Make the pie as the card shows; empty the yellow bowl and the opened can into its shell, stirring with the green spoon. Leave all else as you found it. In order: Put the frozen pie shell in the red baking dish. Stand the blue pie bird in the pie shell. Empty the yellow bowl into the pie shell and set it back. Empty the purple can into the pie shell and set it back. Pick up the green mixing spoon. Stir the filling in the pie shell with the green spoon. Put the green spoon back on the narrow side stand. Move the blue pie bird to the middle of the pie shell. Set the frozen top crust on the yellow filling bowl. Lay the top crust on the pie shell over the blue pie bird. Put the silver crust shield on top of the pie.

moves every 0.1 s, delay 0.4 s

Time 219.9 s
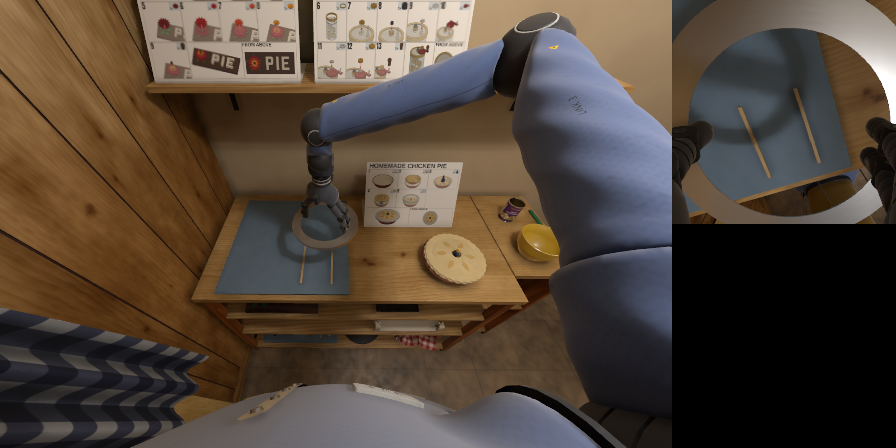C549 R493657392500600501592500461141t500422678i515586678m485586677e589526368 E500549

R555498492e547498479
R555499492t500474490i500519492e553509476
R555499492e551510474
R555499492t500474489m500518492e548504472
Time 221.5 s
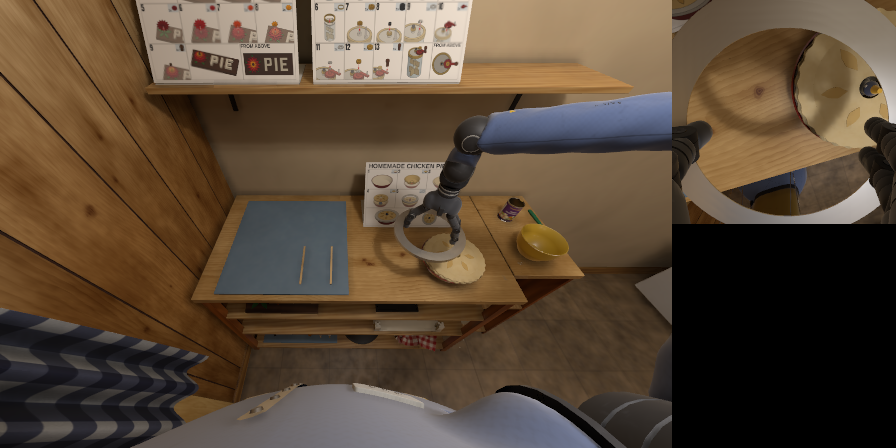C549 R588658380500600500592501462141t500420678i515584679m485584678e666529319 E500549

R536522493i500524489e518526476
R527517495m500522491e511520484
R517511497500500500500
R508504498
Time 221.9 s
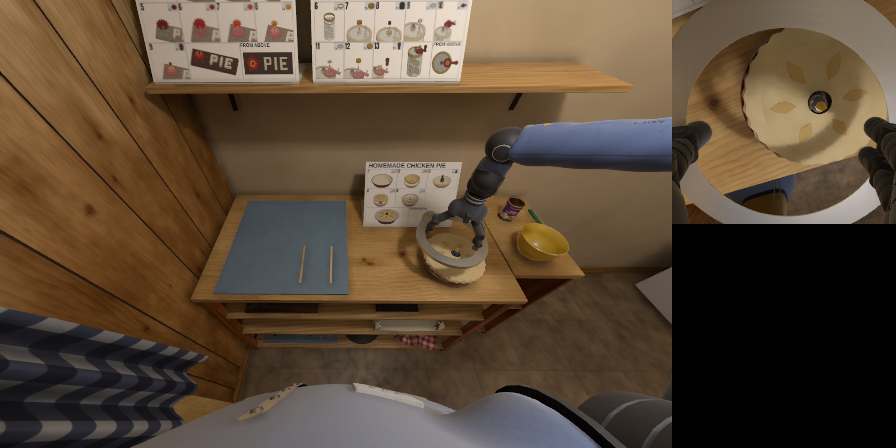C549 R608666378500600500592500462141t500420678i515584679m485584678e675535306 E500549

Ri500524489
Rm500522490
hold
Ri500525489
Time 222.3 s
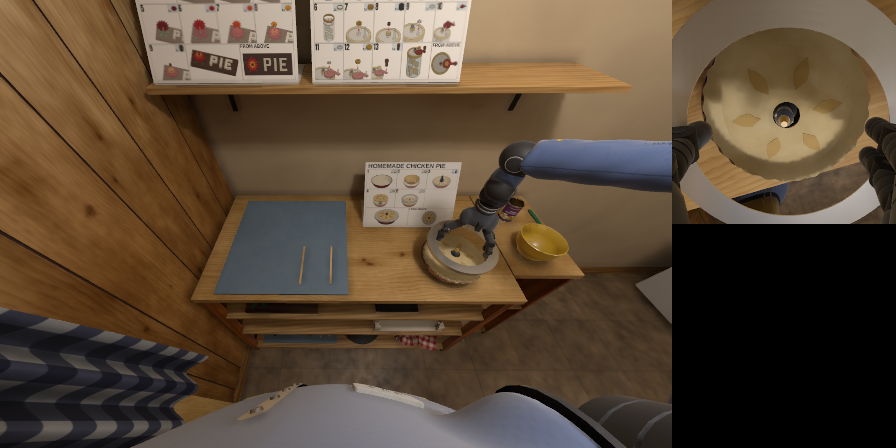C549 R616672377499600500592500462141t500421678i515585678m485585679e679540301 E500549

hold
Rm500522490
R499497499
hold
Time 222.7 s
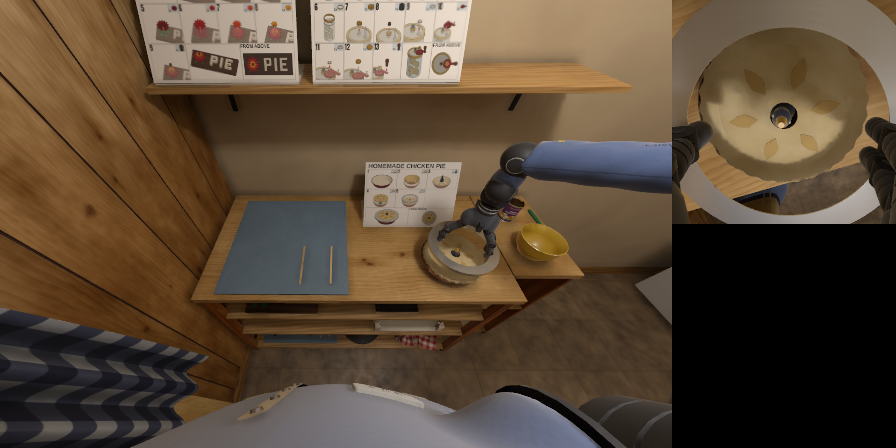C549 R617672377500600500592500462141t500421678i515585678m485586678e679540301 E500549

Rt500470489
Ri500525488
hold
Rt500470487
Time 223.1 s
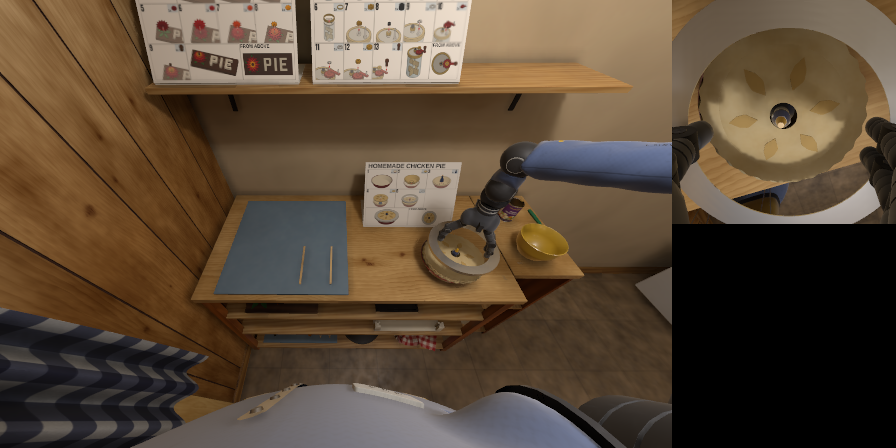C549 R617672377500600500592500462141t500422678i515586679m485586678e679540301 E500549

Rt500469487
Rt500468486
Rt500467485i500524487
Rt500466485
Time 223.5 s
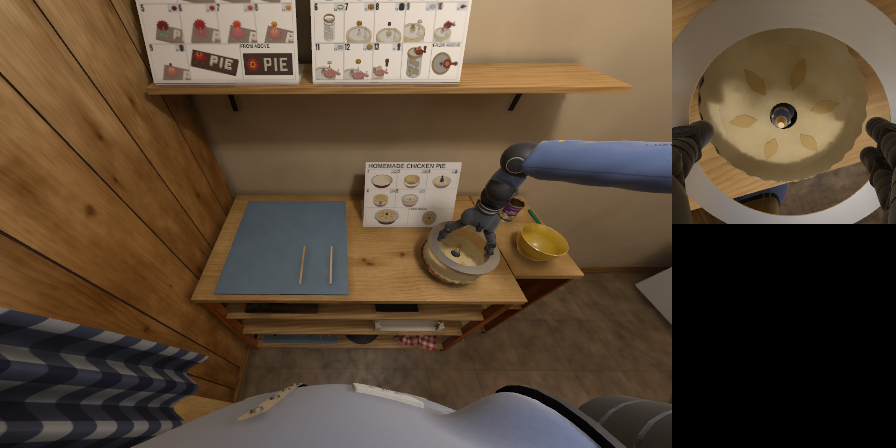C549 R617672377500600500592500462141t500422679i515586679m485586678e679540301 E500549

Rt500466484
Rt500466484m500522489
Rt500465484
Ri500526488
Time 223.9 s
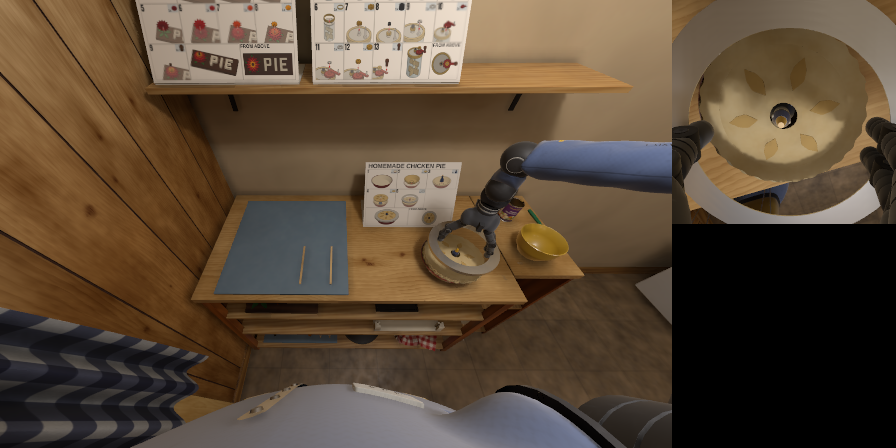C549 R617672377500600500592500462141t500422679i515585678m485586679e679540301 E500549

hold
Ri500527488
Rm500524489
Ri500528487
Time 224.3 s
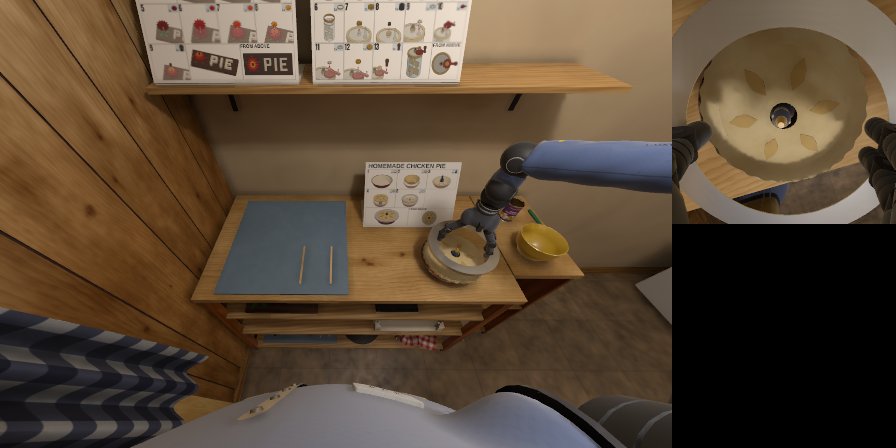C549 R617672377500600500592500462141t500421678i515584678m485585678e679540301 E500549

hold
hold
Rm500525488
Ri500529486
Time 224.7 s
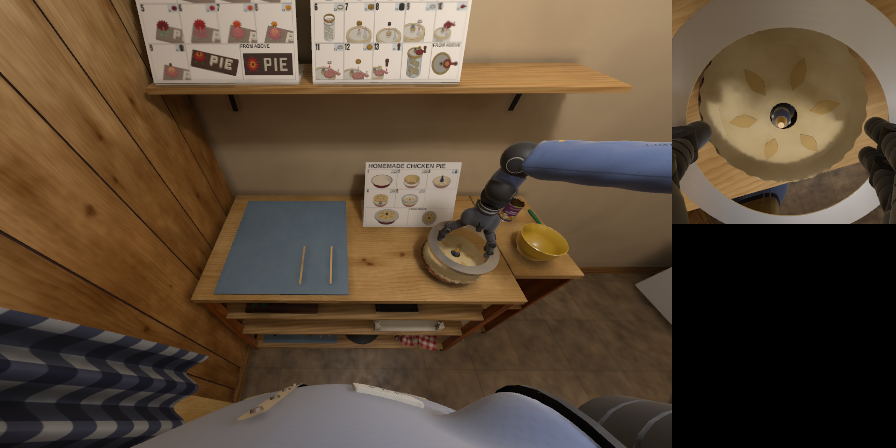C549 R617672377500600500592500462141t500421678i515584678m485585678e679540301 E500549

hold
hold
R498504500i500529486m500526488
R497509500
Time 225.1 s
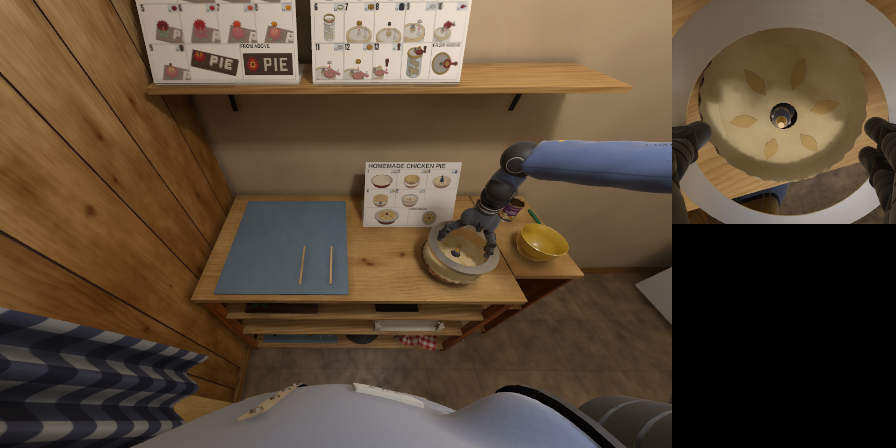C549 R617672377500600500592500462141t500421678i515585678m485585678e679540301 E500549

R496515500i500530486
R496518501
R497517500t500465485i500530485
R499514499m500526488e500512501
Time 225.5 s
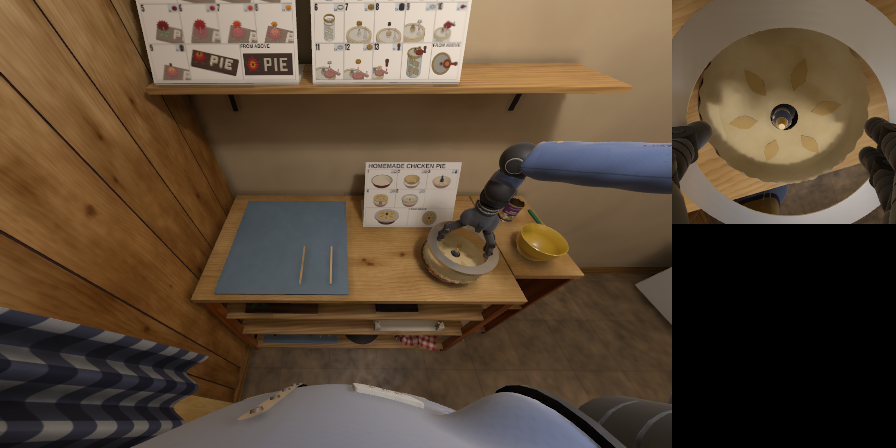C549 R616674377500600500592500462142t500421678i515585678m485585678e678541302 E500549

R499509499t500464485e501515499
R499505499e501512499
R499501499t500463484i500529484e499506501
Rt500463483e500503500
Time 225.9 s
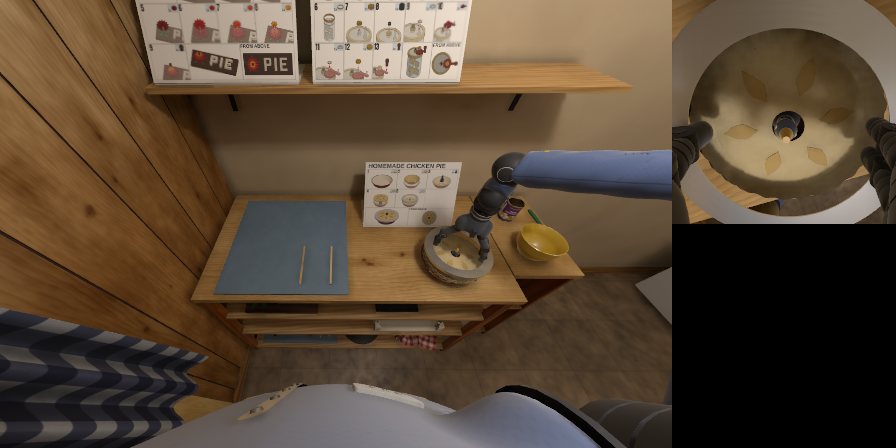C549 R616681378500600500592500462142t500422678i515586679m485586678e677544305 E500549

Rt500462482m500526487
Rt500461480i500530484
Rt500460479
R499500499t500458478
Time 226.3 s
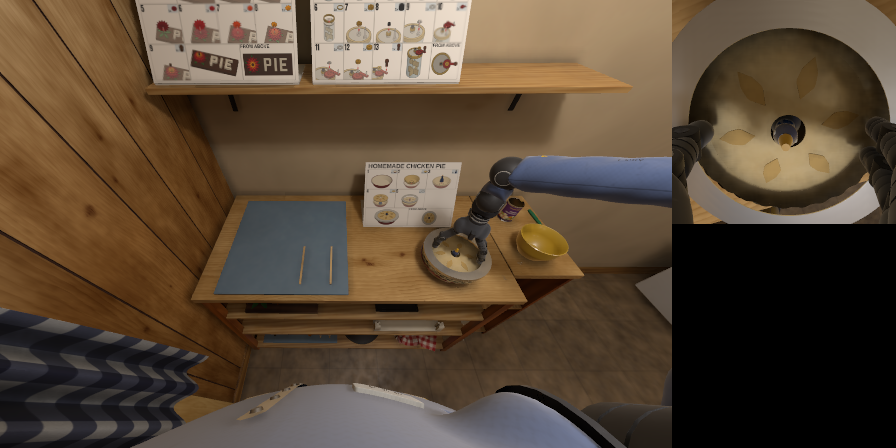C549 R616684378500600500592500462142t500421680i515585679m485586679e677548304 E500549

R499502499t500458478i500531484m500526486
R498503499t500457478m500527486
R498503499
R499503499
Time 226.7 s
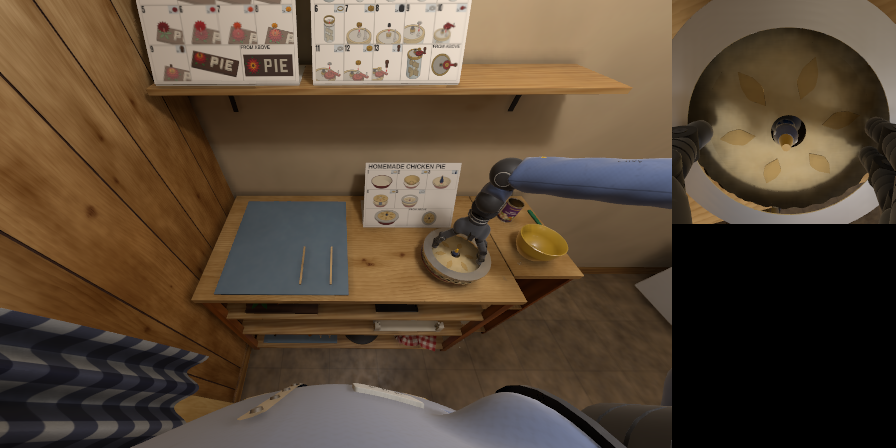C549 R616685378500600500592500462142t500421679i515585678m485585679e678548304 E500549

R499503499i500533483m500529486
R499503499i500534483
R499502499m500530485
R499502499t500457478i500535483
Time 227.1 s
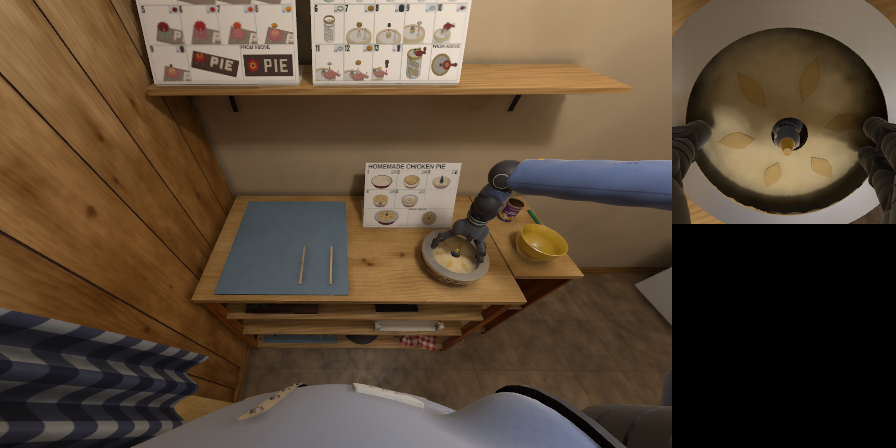C549 R616687378500600500592500462142t500420678i515584678m485584679e677549305 E500549

R499502499i500535482m500531485
R499501499t500457477
R499499499i500536481
Rt500458476m500532484
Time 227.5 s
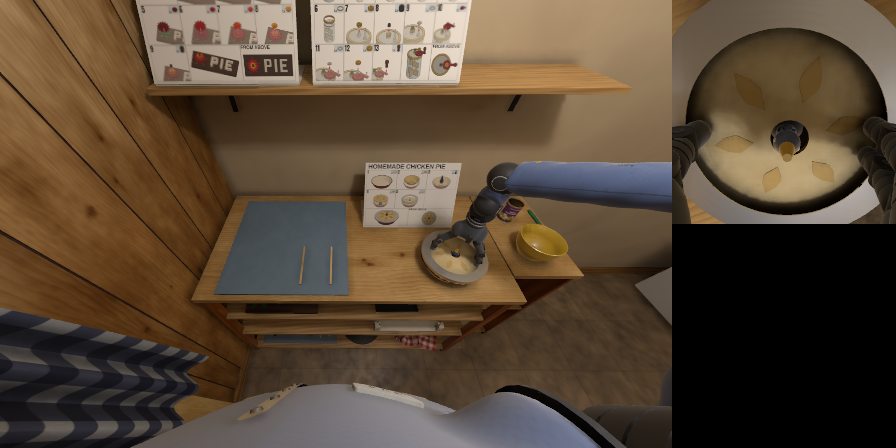C549 R616689378500600500592500461142t500420678i515584679m485584679e677550305 E500549

Ri500537481m500532484
Rt500458477i500537480
Rm500532483
Ri500537479m500532483
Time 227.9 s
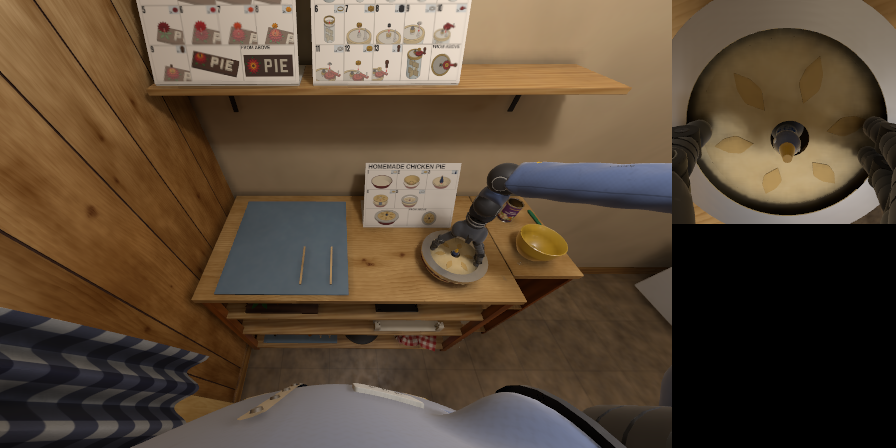C549 R616689378499600500592501461142t500420680i515584679m485584679e677550305 E500549

Rm500533483
R500498498i500537478
R500497498t500476489i500519490m500513493
Rt500491495i500503497m500500498
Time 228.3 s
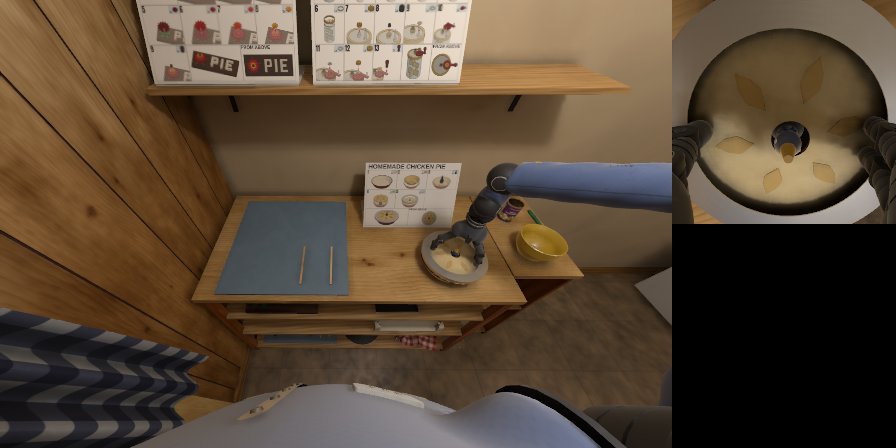C549 R616689378500600500592500461142t500420680i515584679m485585678e677550305 E500549

Rt500495497i500497500m500497500
Rt500499499i500495500m500495501
Rt500502499
Rt500504501i500497501m500495501
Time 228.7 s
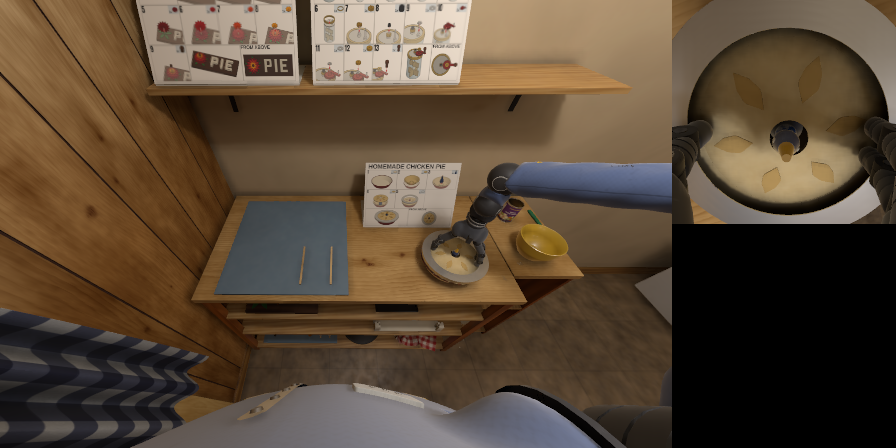C549 R616688378499600500592500461141t500420678i515583678m485583677e677550305 E500549

Rt500515503i500489502m500487502
Rt500524503i500481503m500480503
Rt500499500i500500499m500501500
Rt500497499i500500499m500501500
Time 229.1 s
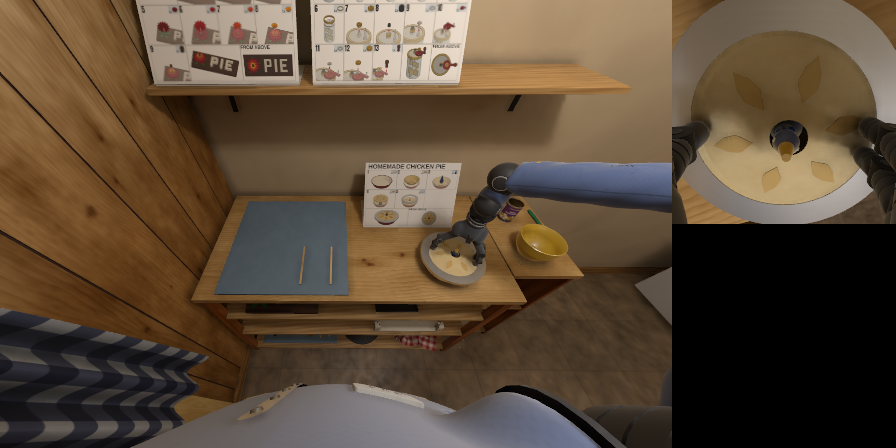C549 R616688378500600500592500462136t500420677i515578678m485578678e677550305 E500549

Ri500504499
Rt500498499i500502500m500502499
Rt500497499i500503500m500502499
Rt500496499m500503499
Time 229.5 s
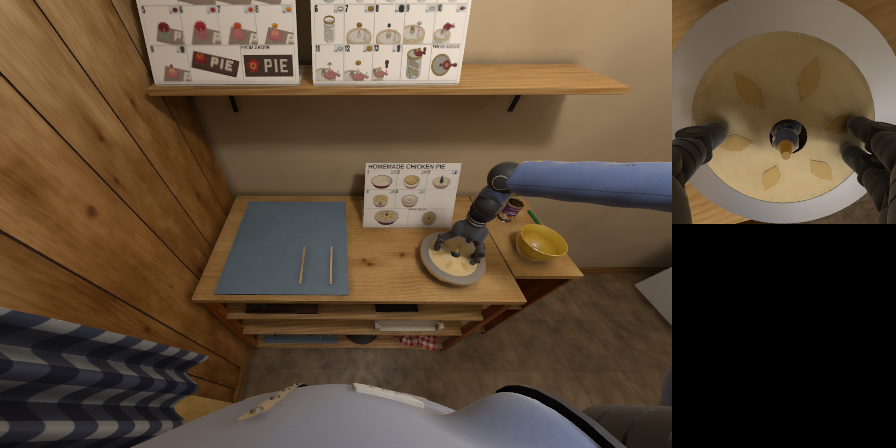C549 R616688378500600500592500462121t500428679i515572679m485572680e677550306 E500549

Ri500502500
Rt500496499i500504499m500504499
Ri500504499
Ri500504499
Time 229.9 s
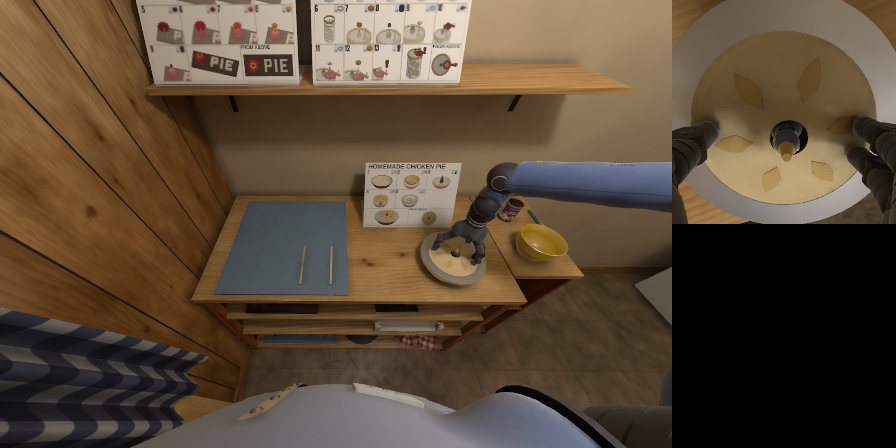C549 R616688378500600500592500461126t500425678i515574679m485574679e677550305 E500549

Ri500501499m500501500
hold
Rt500505500i500495500m500495500
Ri500494500
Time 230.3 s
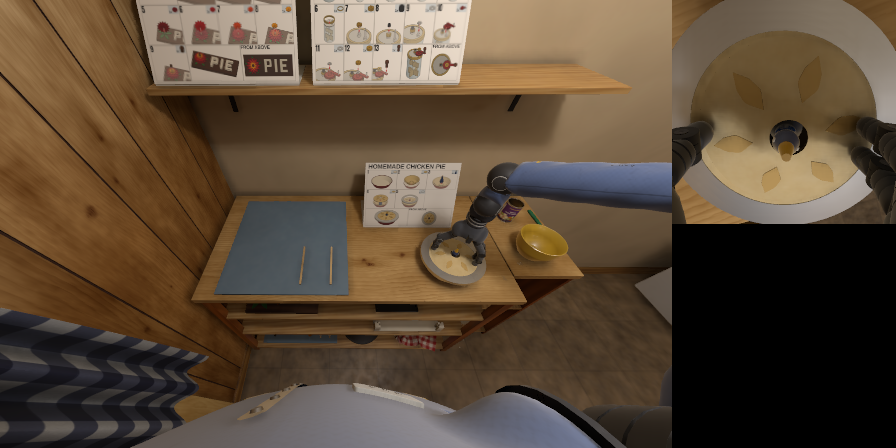C549 R616688378500600500592500462133t500422677i515578678m485577678e677550305 E500549

R499497499t500501500i500498500m500499500
R498497500t500505501i500494501m500496501
R498494500t500500499i500499500m500498500
R498488500t500503501i500494501m500495501
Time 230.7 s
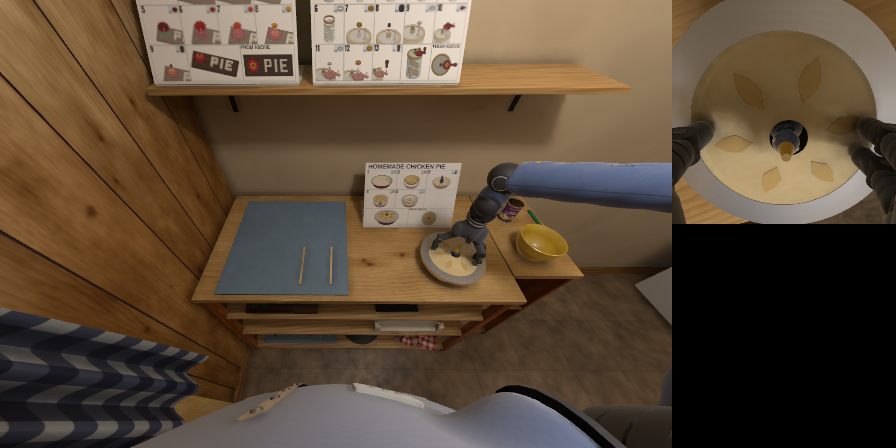C549 R616688378500600500592500462127t500425677i515575678m485574678e677550305 E500549

R499480499t500510501i500491501m500490501
R499471499t500499500i500501500m500501500
R499462499t500497499
R498454499e504484491
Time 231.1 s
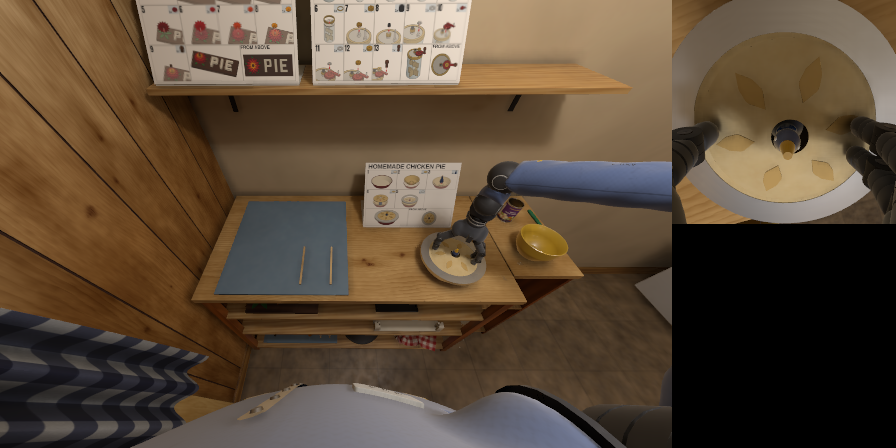C549 R615686378500600500592500462122t500427677i515571678m485571678e677549305 E500549

R498452499e503483492
R498456499e502485494
R499468499
R499485499
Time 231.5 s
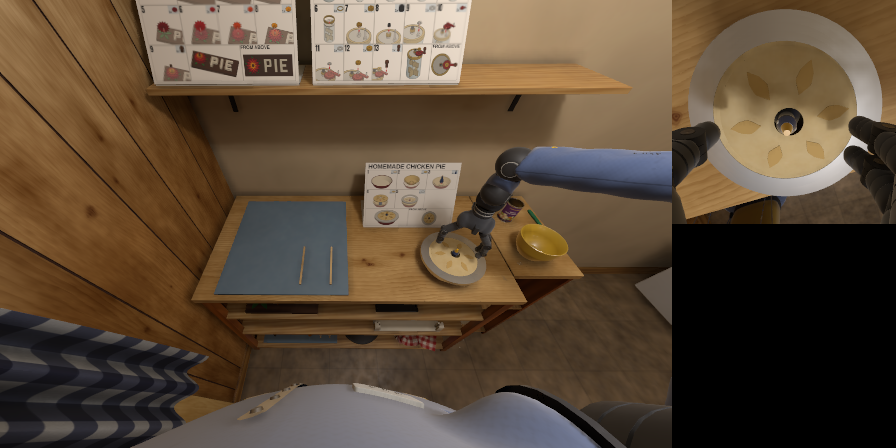C549 R615671378499600501592501461122t500427677i515571678m485571678e679544301 E500549

hold
hold
hold
hold
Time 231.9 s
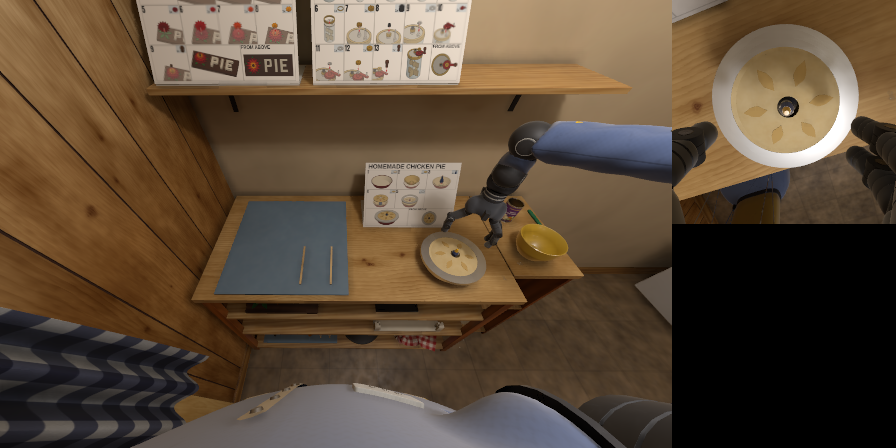C549 R615658378500600501592501462123t500426677i515572678m485572678e680539298 E500549

hold
R499498499
hold
hold
